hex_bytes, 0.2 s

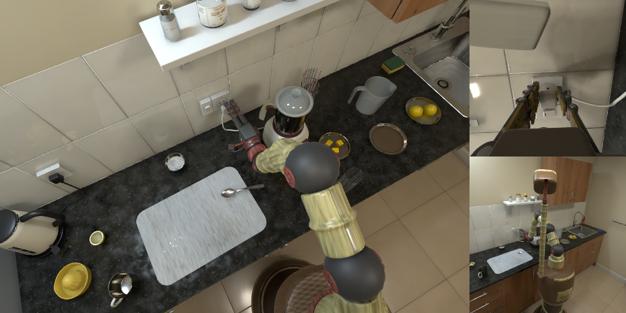R -62 872 625, -45 0 89, -1 100 0, 38. Base. Camera 1062, -5 90 42, 100 5 0

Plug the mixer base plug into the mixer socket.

800800800800800800FEA800800800
